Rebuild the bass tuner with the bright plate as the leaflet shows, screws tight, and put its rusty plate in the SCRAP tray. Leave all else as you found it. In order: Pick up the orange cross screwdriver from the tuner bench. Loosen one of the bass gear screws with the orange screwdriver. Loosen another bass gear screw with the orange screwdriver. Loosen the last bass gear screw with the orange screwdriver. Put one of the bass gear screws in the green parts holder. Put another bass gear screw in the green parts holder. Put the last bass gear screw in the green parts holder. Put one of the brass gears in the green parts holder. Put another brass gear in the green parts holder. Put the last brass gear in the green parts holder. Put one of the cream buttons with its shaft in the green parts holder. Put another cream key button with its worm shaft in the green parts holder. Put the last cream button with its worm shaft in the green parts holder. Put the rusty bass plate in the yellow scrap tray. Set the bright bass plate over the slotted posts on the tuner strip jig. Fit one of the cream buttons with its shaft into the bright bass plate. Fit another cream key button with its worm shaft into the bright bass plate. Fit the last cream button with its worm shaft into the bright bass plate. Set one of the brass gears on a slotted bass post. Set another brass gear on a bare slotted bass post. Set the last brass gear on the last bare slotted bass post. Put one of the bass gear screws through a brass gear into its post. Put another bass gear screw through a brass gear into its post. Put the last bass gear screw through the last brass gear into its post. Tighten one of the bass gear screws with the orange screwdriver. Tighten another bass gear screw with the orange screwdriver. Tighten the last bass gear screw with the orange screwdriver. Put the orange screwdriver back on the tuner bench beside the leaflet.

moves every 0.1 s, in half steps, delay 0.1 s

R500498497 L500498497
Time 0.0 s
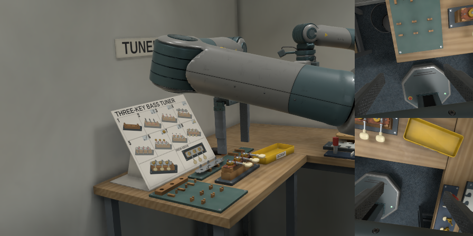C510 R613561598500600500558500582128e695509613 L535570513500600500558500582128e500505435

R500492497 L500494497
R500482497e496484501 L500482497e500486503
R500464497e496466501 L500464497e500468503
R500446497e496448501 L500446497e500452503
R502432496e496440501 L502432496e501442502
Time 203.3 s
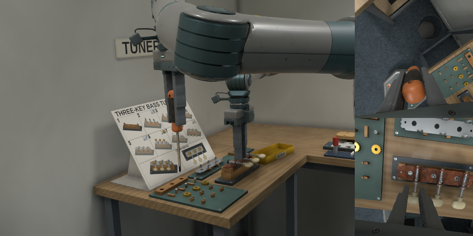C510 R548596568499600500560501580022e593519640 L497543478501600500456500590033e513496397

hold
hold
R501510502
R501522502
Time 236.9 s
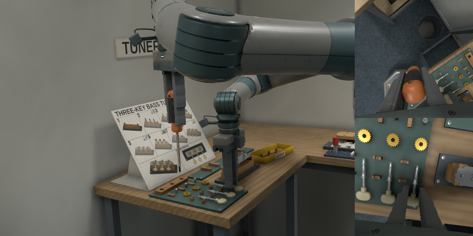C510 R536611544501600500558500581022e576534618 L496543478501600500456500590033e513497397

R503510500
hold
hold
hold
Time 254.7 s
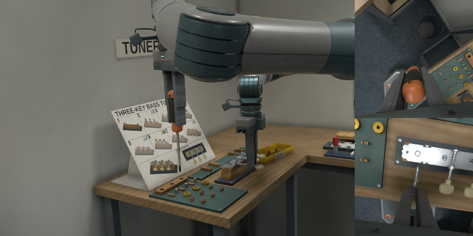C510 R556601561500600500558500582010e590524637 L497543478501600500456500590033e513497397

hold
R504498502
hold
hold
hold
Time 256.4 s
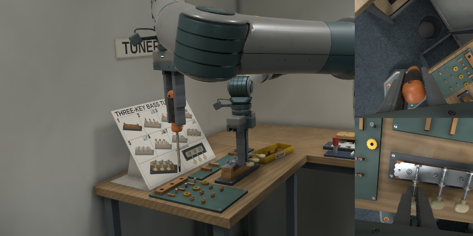C510 R549601568500600500558500582010e593522640 L496543478501600500456500590033e513496397

hold
hold
hold
R503498500498500501512
hold
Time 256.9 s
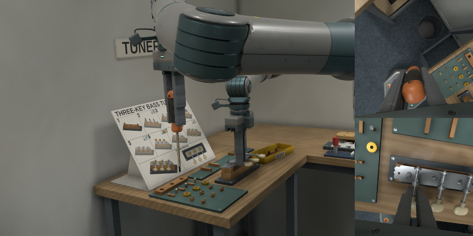C510 R548601569500600500558500582010e593522640 L496543478501600500456500590033e513497397

hold
hold
R503498500
R503488500
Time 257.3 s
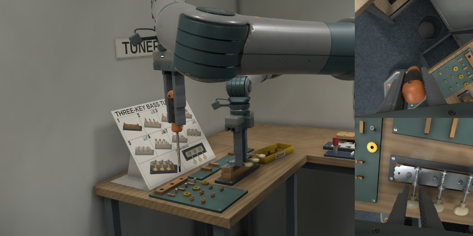C510 R548601569500600500558501582022e593522640 L496543478501600500456500590033e513497397

R500478500500504500500
R487464495500516500500
R468460488500532500512
R445468480500564500500
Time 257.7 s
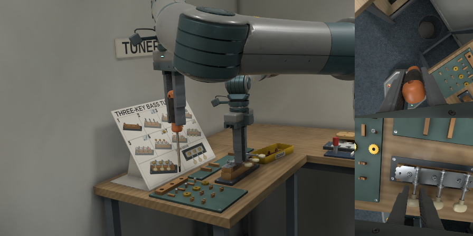C510 R547598569500600500561501579022e593520640 L497543478501600500456500590033e513497397

R428480474502594499500
R419490468500616500500
R414496467501626502500
R414502467501630502500
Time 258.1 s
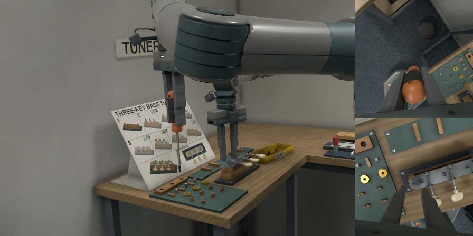C510 R535594564500600500592500539034e586520634 L496543478501600500456500590033e513497397

R414512467501630502500
R418536469501624502500
R423556473501612502500
R443566481501584502500
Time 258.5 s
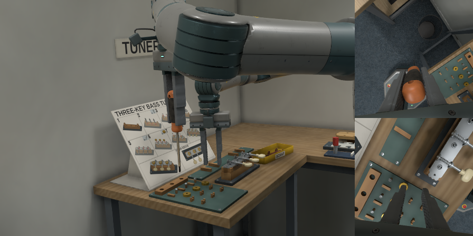C510 R521598559501600500595499469034e578524624 L496543478501600500456500590033e513497397

R466560487500552503500
R487540495501524504500
R497520500
hold
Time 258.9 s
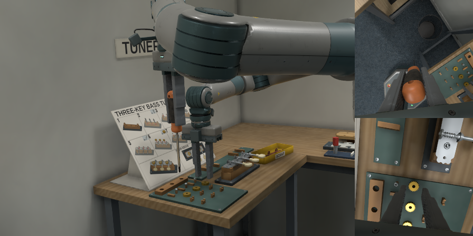C510 R515607557501600500582500442034e575531617 L496544478501600500456500590033e513497397

hold
R503500500500500500500
hold
hold
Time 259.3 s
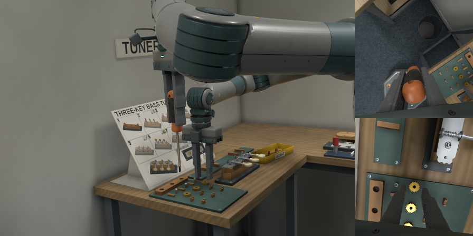C510 R515607557500600500581500442034e575531617 L496543478501600500456500590033e513497397

R503510500
R504522502
R504528502
R504524502
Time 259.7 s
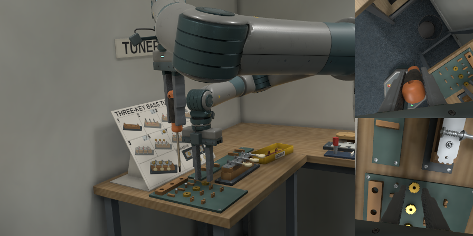C510 R515609557500600500581500442034e575532617 L496543478501600500456500590033e513497397

R503516500
R503510500
hold
R503502500
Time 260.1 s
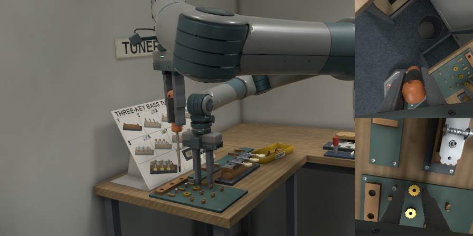C510 R515612557500600500581500442034e575534616 L496543478501600500456500590033e513497397

hold
R503498500500500500466
R503498500
hold
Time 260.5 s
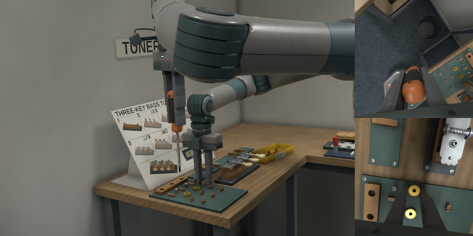C510 R515613557500600500581500442023e575534616 L496543478501600500456500590033e513497397

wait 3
R503490500
R504480502
R509456506
R516434513
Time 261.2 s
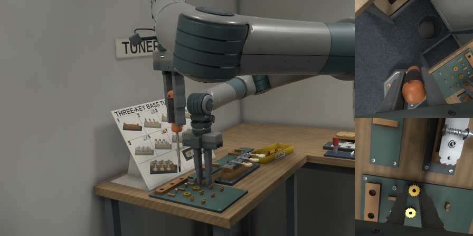C510 R515611557500600500581500442023e575534616 L496543478501600500456500590033e513497397

R534408528503500498500
R555396547508500494500
R582414572515500490500
R606442592517500486500
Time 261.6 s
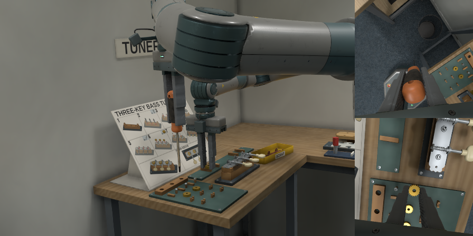C510 R520598562501600503581501442023e577527622 L496543478501600500456500590033e513497397

R620470606519502485500
R625484610520502483500
R621492608520500483500
R612494598519500485500e559476557
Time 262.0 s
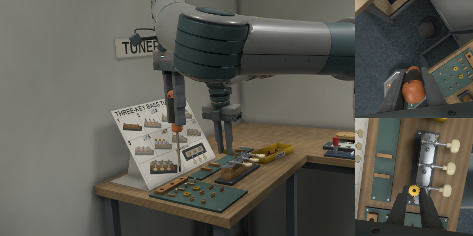C510 R538592578508599513581501442023e586521634 L497543478501600500456500590033e513497397

R591494578515500487500e552484547
R569494557510500490500e537484533
R543498534e523496518
R523500518
